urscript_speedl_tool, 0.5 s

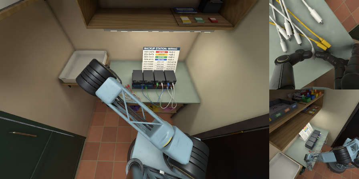R -242 895 554, 0 100 0, -77 0 -64, 4, tips 0 -17 156, 30 122 160, 0 11 158, -30 120 161. Base. Camera 898, 0 83 55, 100 0 0

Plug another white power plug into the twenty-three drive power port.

speedl(in_tool([0.000, 0.000, 0.001, 0.00, 0.00, 0.00]), a=5)
rq_move(255)
set_thumb([0.000, 0.009, -0.004])
set_index([0.000, -0.015, 0.011])
set_middle([0.000, -0.009, -0.005])
set_ring([0.000, -0.014, 0.010])
set_base([0.000, 0.000, 0.000])
